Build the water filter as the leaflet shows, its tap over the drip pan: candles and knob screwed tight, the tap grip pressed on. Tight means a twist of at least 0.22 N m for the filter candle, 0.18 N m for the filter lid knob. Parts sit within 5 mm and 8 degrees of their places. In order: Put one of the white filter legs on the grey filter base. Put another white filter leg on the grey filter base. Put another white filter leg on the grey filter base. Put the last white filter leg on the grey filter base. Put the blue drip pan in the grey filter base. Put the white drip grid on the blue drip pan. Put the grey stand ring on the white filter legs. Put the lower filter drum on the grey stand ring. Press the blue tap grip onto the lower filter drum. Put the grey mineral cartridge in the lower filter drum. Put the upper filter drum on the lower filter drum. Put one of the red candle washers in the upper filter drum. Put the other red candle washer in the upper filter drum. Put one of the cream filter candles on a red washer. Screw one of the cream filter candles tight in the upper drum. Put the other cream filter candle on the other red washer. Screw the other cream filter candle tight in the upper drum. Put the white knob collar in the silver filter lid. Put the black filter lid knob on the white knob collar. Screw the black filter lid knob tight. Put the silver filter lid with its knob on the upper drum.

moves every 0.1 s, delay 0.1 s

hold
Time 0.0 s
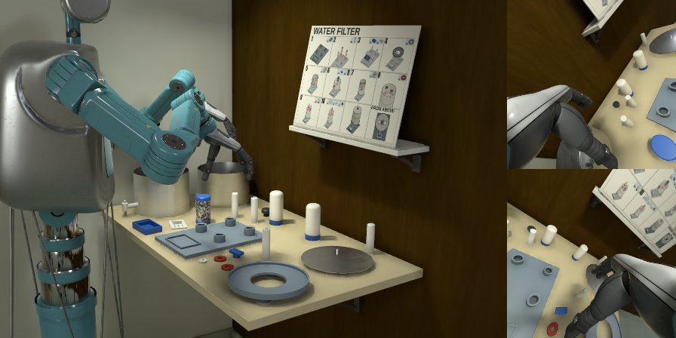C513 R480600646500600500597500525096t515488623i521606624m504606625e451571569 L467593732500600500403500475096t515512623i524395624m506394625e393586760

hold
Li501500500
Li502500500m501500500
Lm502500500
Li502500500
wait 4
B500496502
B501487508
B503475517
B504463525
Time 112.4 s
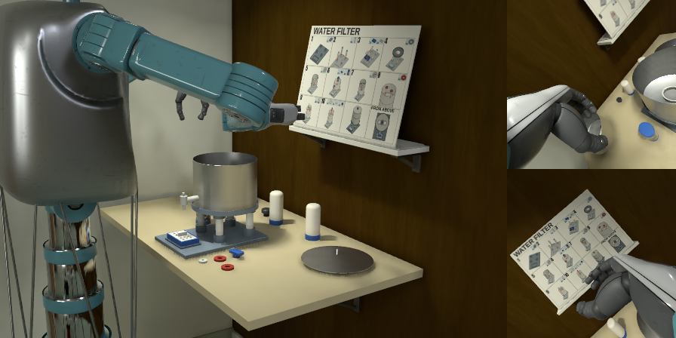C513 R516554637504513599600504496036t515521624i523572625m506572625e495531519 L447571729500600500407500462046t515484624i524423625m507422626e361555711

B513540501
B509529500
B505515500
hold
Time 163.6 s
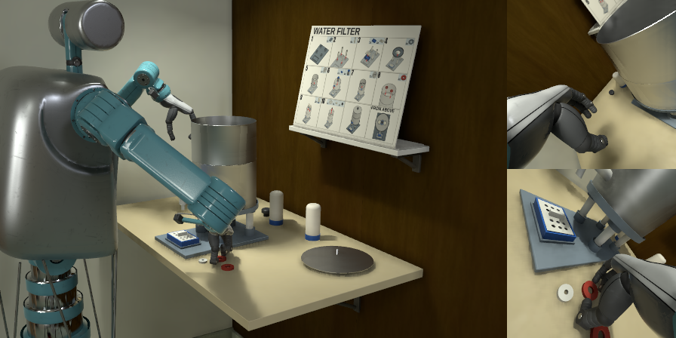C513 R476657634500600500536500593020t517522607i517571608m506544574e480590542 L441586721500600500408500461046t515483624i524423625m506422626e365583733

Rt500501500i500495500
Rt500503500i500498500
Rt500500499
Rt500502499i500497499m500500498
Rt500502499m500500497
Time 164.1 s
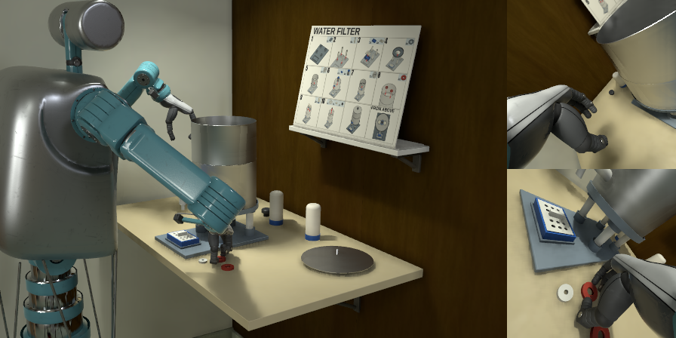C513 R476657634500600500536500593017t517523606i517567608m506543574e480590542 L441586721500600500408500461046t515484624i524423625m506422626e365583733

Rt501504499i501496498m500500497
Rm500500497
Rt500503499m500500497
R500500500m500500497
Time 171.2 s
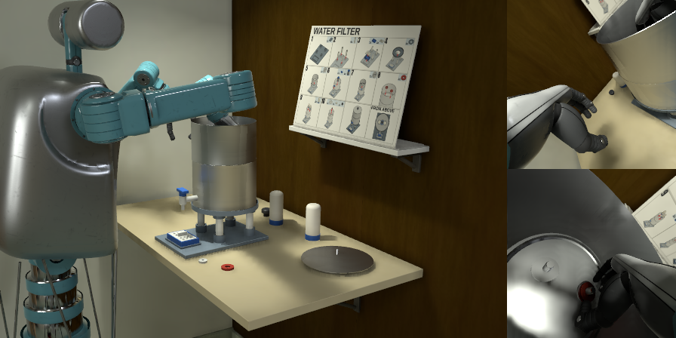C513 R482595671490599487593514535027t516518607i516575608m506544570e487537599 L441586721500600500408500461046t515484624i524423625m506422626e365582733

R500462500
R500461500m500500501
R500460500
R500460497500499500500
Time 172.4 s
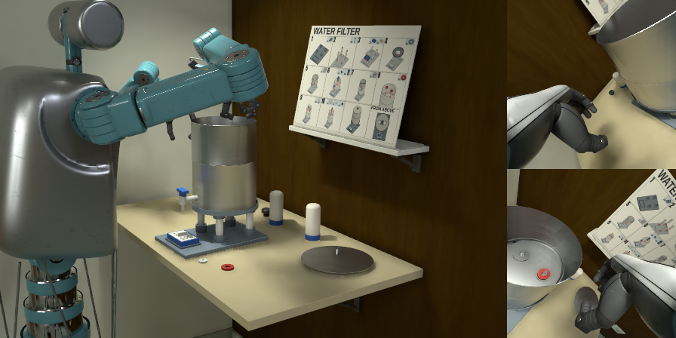C513 R490564646498600496580504560027t516518607i516576608m506544574e493527564 L441586721500600500408500461046t515484624i524423625m506422626e365582733

R511517481502493499500
R506509491501496499500
hold
R500501500
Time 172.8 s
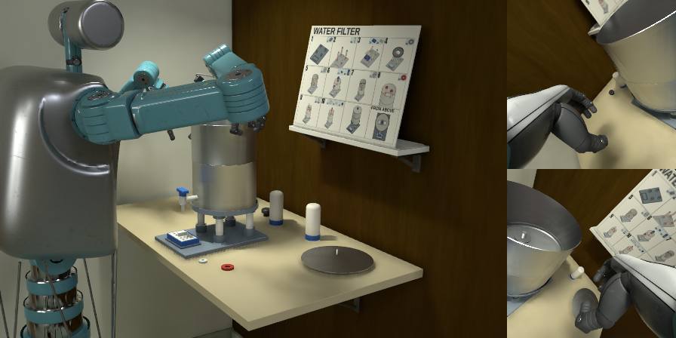C513 R495571638500600500573500569027t516518607i516576608m506544574e493535550 L441586721500600500408500461046t515483624i524423625m506422626e365582733

hold
B501500500
B510500500
B524501499
B535501498
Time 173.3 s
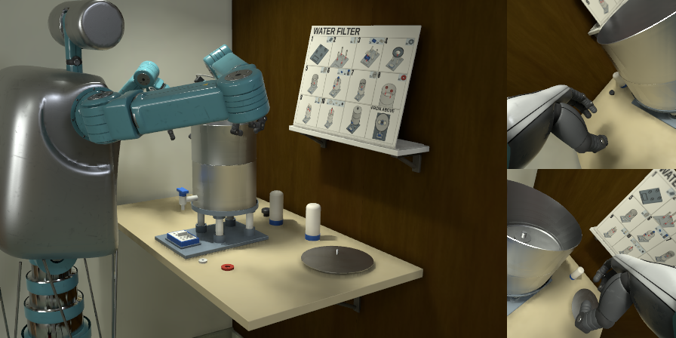C513 R495571638501600500573499569027t516518607i516576608m506544574e494535551 L441586721500600500408500461046t515484624i524423625m506422626e366582734

B536501498
B526500499
hold
hold
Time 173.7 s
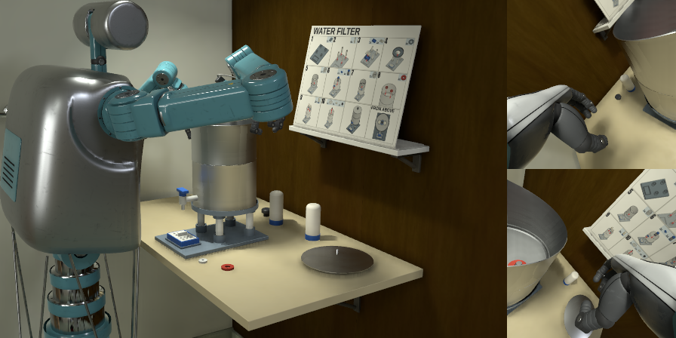C513 R509572646500600500573500568027t516518607i516576608m506544574e506535558 L455587730500600500408500461046t515483624i524423625m506422626e378582742

hold
hold
hold
hold
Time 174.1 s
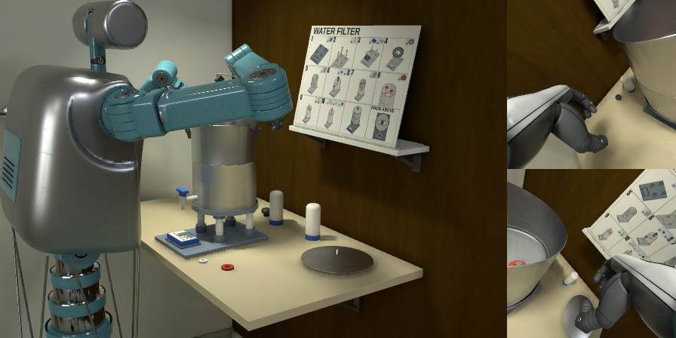C513 R508571646500600500573500568027t516518607i516576608m506544574e506535558 L454586729500600500408500461046t515484624i524423625m506422626e378582742

hold
hold
R496512496500496500500t500499500i500501500
R492525491500492501500
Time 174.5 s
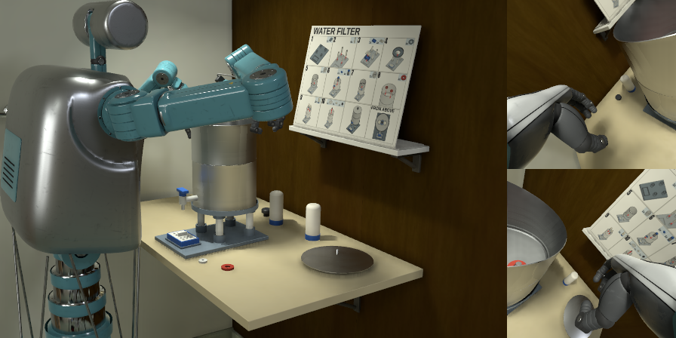C513 R508571646500600500573500568027t516518607i516576608m506544574e506535558 L454586729500600500408500461046t515484624i524423625m506422626e378582742

R488537486500488501500
R485544484500486500500
R484547484500484500500
R484547484500484500500
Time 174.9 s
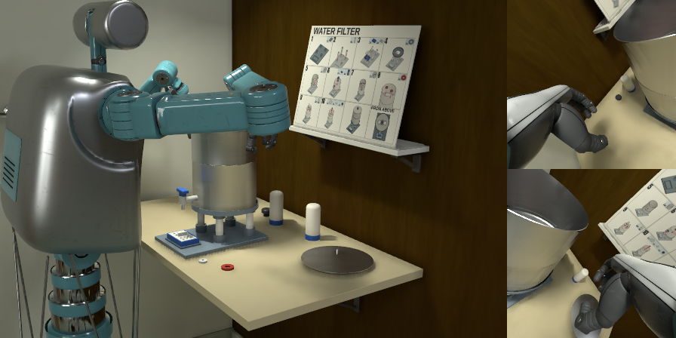C513 R503585641500600500561500579028t516517607i516576608m506544574e505543550 L454586729500600500408500461046t515484624i524423625m506422626e378582742

R484547484500484500500
R484547483500485501500
R484547483500485501500e489515480
R484547483500484500500e490512484
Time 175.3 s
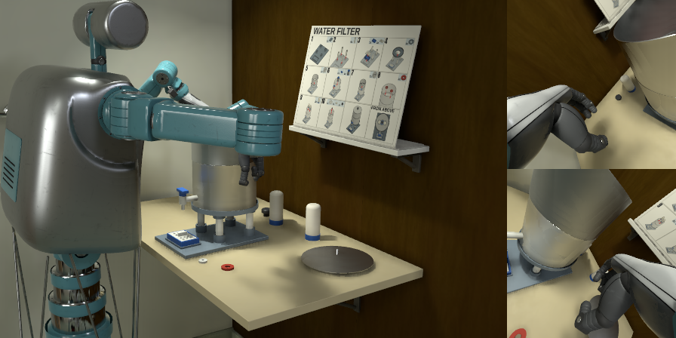C513 R496606634500600500541500591028t516517607i516576608m506544574e501553540 L454586729500600500408500461046t515484624i524423625m506422626e378582742

R484547484500484500500
R484547484500485500500
R484546484500485500500
R485544484500486500500
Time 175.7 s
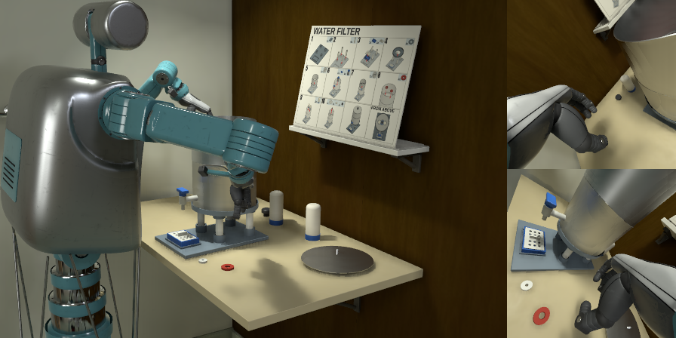C513 R489626627500600500519500598028t516517607i516576608m506544574e497558534 L454586729500600500408500461046t515484624i524423625m506422626e378583742

R487538486500487501500
R490531489500489501500
R492523492500493500500
R494516494500495500500
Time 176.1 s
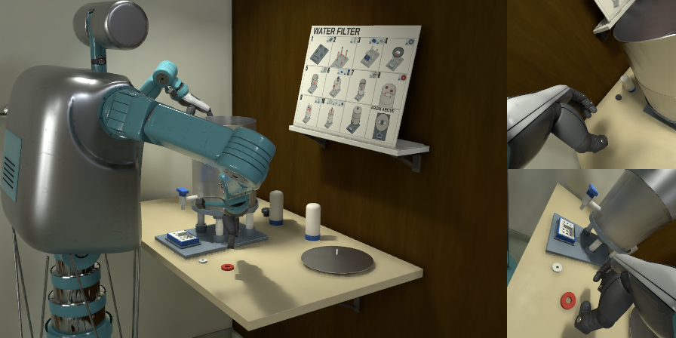C513 R484642621500600500499500600028t516517607i516576608m506544574e495563532 L454586729500600500408500461046t515484624i524423625m506422626e378583742

R497508497
hold
hold
hold
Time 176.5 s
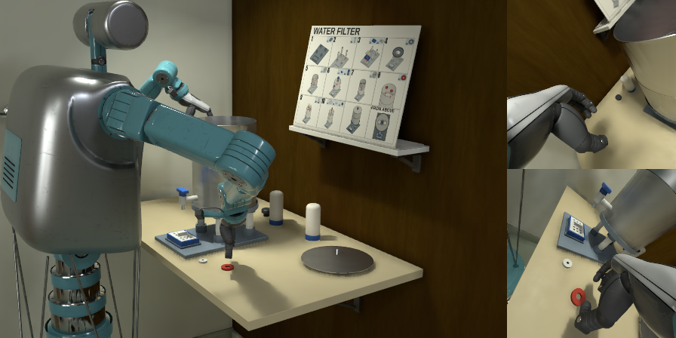C513 R482647619500600500495500600028t516517607i516576608m506544574e495564533 L454586729500600500408500461046t515484624i524423625m506422626e378583742

hold
R501508500
R501517500
R501520500
R501519501501500499500
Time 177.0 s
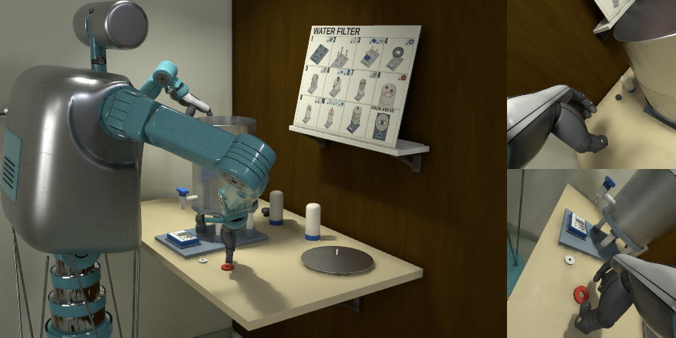C513 R482651619500600500495500600028t516517607i516576608m506544574e495566534 L454586729500600500408500461046t515484624i524423625m506422626e378583742

R500516500
R499512500500500500500
R500506500
hold
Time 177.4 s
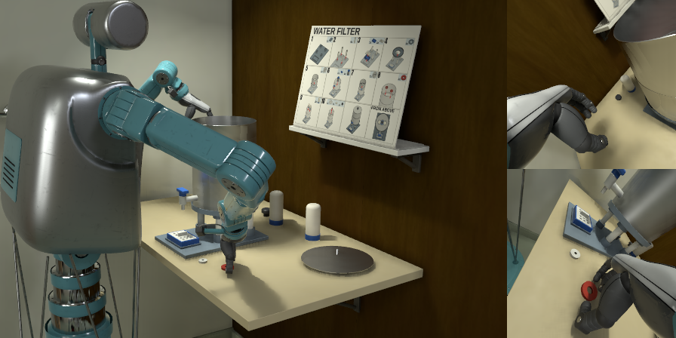C513 R482657619500600500495500600028t516517607i516576608m506544574e495570535 L454586729500600500408500461046t515484624i524423625m506422626e378583742

hold
Rt500504500i500497500
Rt501506500i501495500
hold
Ri500495500
Ri500495500
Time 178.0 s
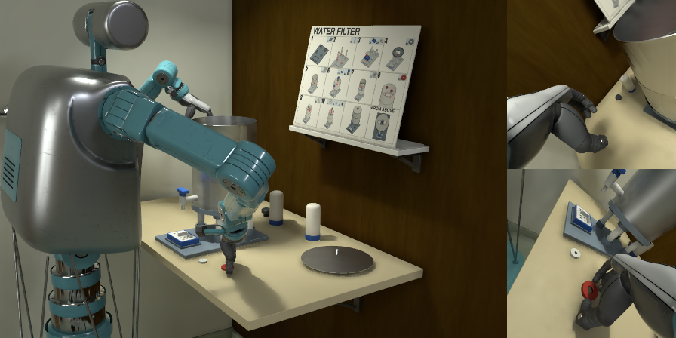C513 R483657619500600500495500600021t517522607i517572608m506544574e495570536 L454586729500600500408500461046t515484624i524423625m506422626e378583742

Ri500495500
Rt499498500i500499500
Rt499501499i500499499m500500499
Rt500503499i501498499m500500497
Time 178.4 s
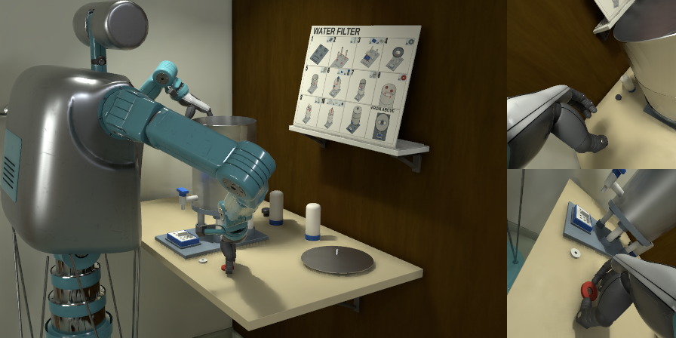C513 R483657619500600500495500600019t517522607i517568608m506544574e495570536 L454586729500600500408500461046t515484624i524423625m506422626e378583742

Rt500503499
Rt501503499i501496499m500500497
Rt500503499m500500497
Ri500496499m500500497
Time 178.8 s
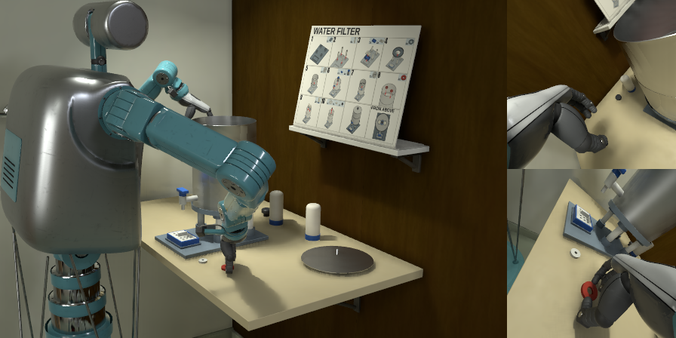C513 R483657619500600500495500600017t517524606i518568607m506544571e495570536 L454586729500600500408500461046t515484624i524423625m506422626e378583742

Ri500496499m500500497
R500499500m500500497 L501499500
R500496500m500500497 L507492501501503496500e499493503
R500491500 L515483501502505492500e499487506
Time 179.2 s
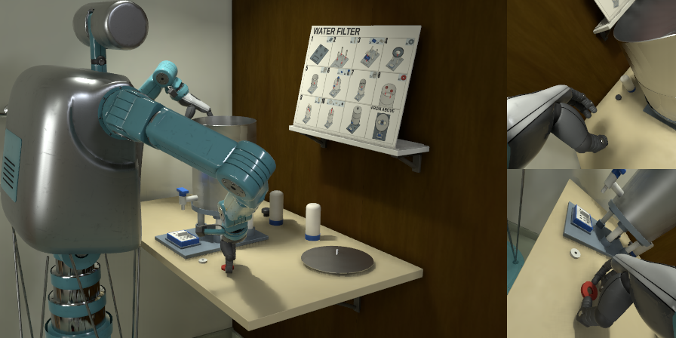C513 R483657619500600500495500600016t517525606i517568608m506544567e495570536 L454586729500600500408500461046t515484624i524423625m506422626e379582742

R500485500 L521475502502507489500
R500480500 L525471503503509487500
R503470503500502500500 L527469503503510485500
R505460506499505500500e501481494 L528469503503509485500
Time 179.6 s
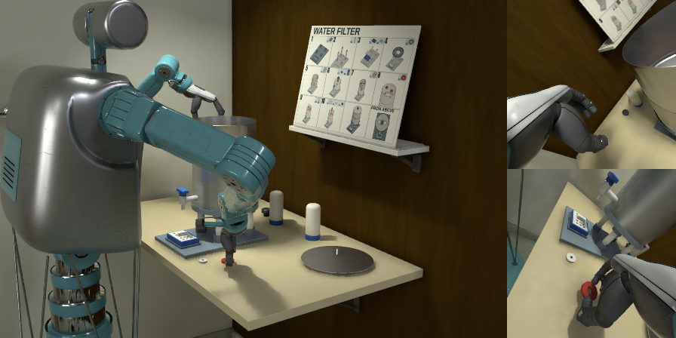C513 R483651620500600500495500600016t517525606i517568608m506544565e495567534 L463576730515599503405515471046t515484624i524423625m506422626e381578743

R507453510499507500500e503479497 L527469503503509485500
R510450513499509501500 L527470503503509486500
R511449514498511501500 L525473503503508487500
R511449514498511501500 L522476502503507488500
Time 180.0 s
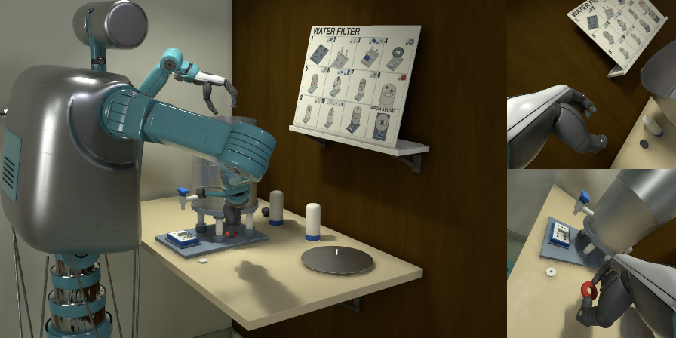C513 R486632623500600499505501600016t517525606i517568608m506544565e496559532 L476563732536593504408536485046t515484624i524423625m506422626e386577743

R511449514498511500500 L517481502502506490500
R512449515498511500500 L513486502501505493500
R512449515499511501500 L507493501501503496500
R511448514499511501500
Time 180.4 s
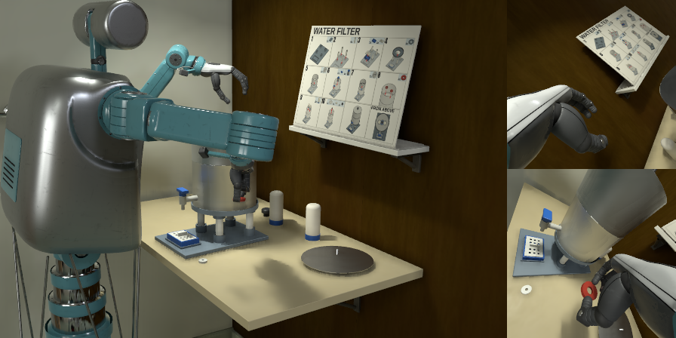C513 R490610629499600496522504598016t517525606i517568608m506544565e499552536 L484554733549587502413549495046t515484624i524423625m506422626e390576742

R511448514498511500500e509475518
R511449515498511500500e508471522
R510450517498512500500 L500500500
R508450520499512501500
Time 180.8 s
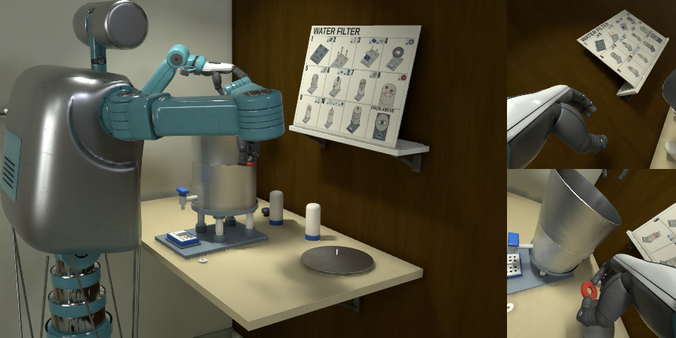C513 R495588635497600494537506593016t517525606i517568608m506544565e502542543 L484554733550587502413550496046t515484624i524423625m506422626e391576742

R502454526498513501500
R496459533498514501500
R487469540498514500500
R481478544499514500500e497471557
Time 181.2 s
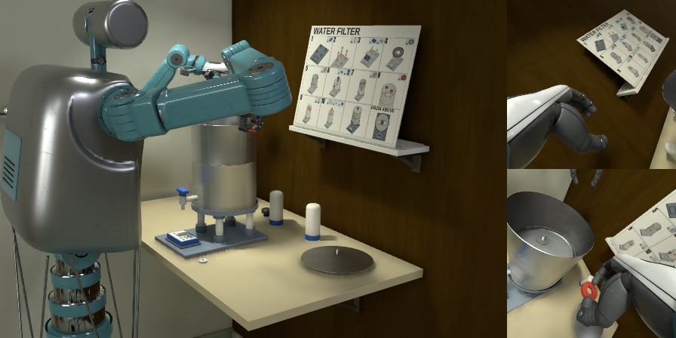C513 R496568646494600493554509583016t517525606i517568608m506544565e505530559 L484553732550587502413550496046t515484624i524423625m506422626e391576741

R476487546499513501500
R473494546499512501500
R471499546499511500500
R471501546499511500500
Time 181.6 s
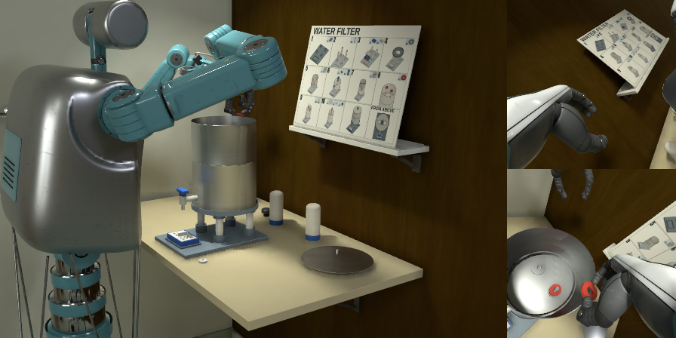C513 R486562665491599492569512571016t517525606i517568608m506544565e502520584 L484553732550587503413550496046t515484624i524423625m506422626e391576742

R472503545500510501500
R474506541500510501500
R481516529500507501500
R489525516500504500500
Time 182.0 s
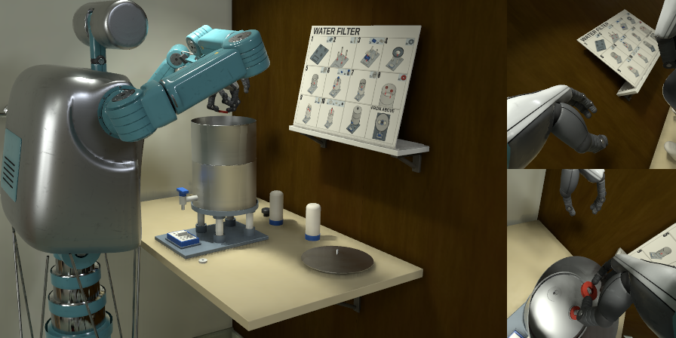C513 R474563684489599491580514559016t517525606i517568608m506544565e493517608 L484553733550587503413550496046t515484624i524423625m506422626e391576742

R496524506
R499518502
R500510500
hold
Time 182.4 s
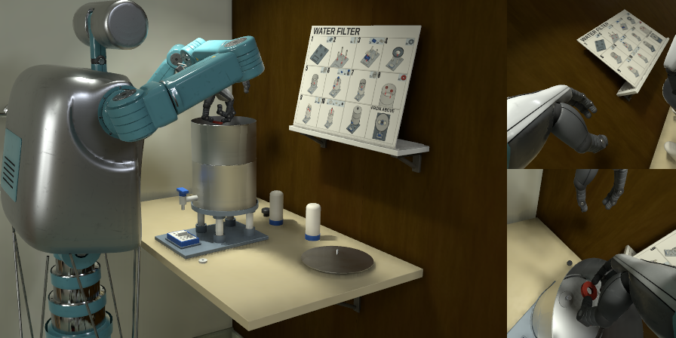C513 R471572689488599492582514556016t517525606i517568608m506544565e491521613 L484553732550587502413550496046t515484624i524423625m506422626e391576742

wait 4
Ri501495498m500501499
hold
L499500501
hold
